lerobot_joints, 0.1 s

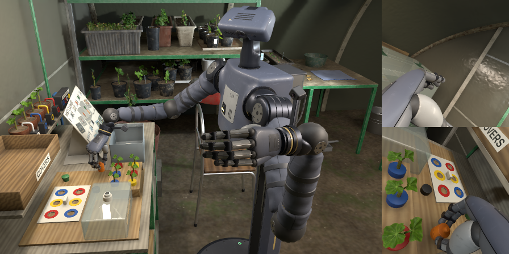R joints 36 34 -30 79 59 -65 -25, 617 -240 64, 0 0 -100, 76 65 0, 20, tips 15 29 124, 24 64 126, 6 64 126, -10 41 57, -21 41 53. L joints 9 39 72 132 73 -79 61, 360 487 529, 86 -49 -13, -50 -79 -36, 96, tips 15 12 123, 21 -106 124, 4 -106 125, -13 -107 122, -28 -104 102. Torso joints 761. Base. Camera 564 1028 828, -25 -87 -43, -96 27 0
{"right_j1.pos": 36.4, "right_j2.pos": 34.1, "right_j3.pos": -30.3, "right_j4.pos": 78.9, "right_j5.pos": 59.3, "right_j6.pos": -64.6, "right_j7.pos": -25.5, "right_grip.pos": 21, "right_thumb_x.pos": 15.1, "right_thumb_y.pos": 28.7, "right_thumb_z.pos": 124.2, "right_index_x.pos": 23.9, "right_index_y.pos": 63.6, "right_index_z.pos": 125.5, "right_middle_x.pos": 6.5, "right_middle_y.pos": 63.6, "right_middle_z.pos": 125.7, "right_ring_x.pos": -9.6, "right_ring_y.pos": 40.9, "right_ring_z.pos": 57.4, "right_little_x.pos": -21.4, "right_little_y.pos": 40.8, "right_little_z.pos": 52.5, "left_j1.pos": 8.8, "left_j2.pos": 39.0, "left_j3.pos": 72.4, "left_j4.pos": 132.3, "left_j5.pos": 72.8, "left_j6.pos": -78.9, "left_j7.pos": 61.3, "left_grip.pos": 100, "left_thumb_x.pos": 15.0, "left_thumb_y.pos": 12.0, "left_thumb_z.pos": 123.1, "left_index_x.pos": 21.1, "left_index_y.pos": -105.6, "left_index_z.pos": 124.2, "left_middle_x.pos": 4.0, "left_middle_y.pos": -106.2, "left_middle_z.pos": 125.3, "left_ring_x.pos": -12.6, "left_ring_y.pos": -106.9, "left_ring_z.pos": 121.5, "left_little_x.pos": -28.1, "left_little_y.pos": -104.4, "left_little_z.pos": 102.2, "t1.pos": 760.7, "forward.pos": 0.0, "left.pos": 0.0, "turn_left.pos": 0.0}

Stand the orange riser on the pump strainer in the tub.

{"right_j1.pos": 41.0, "right_j2.pos": 37.2, "right_j3.pos": -28.8, "right_j4.pos": 74.2, "right_j5.pos": 69.7, "right_j6.pos": -70.9, "right_j7.pos": -39.9, "right_grip.pos": 5, "right_thumb_x.pos": 16.9, "right_thumb_y.pos": 50.5, "right_thumb_z.pos": 116.7, "right_index_x.pos": 21.9, "right_index_y.pos": 52.0, "right_index_z.pos": 122.0, "right_middle_x.pos": 5.9, "right_middle_y.pos": 51.8, "right_middle_z.pos": 121.1, "right_ring_x.pos": -10.1, "right_ring_y.pos": 41.4, "right_ring_z.pos": 56.8, "right_little_x.pos": -21.4, "right_little_y.pos": 41.8, "right_little_z.pos": 50.6, "left_j1.pos": 8.8, "left_j2.pos": 39.0, "left_j3.pos": 72.4, "left_j4.pos": 132.3, "left_j5.pos": 72.8, "left_j6.pos": -78.9, "left_j7.pos": 61.2, "left_grip.pos": 100, "left_thumb_x.pos": 15.0, "left_thumb_y.pos": 12.0, "left_thumb_z.pos": 123.1, "left_index_x.pos": 21.1, "left_index_y.pos": -105.6, "left_index_z.pos": 124.2, "left_middle_x.pos": 4.0, "left_middle_y.pos": -106.2, "left_middle_z.pos": 125.3, "left_ring_x.pos": -12.6, "left_ring_y.pos": -106.9, "left_ring_z.pos": 121.5, "left_little_x.pos": -28.2, "left_little_y.pos": -104.4, "left_little_z.pos": 102.2, "t1.pos": 760.7, "forward.pos": 0.0, "left.pos": 0.0, "turn_left.pos": 0.0}
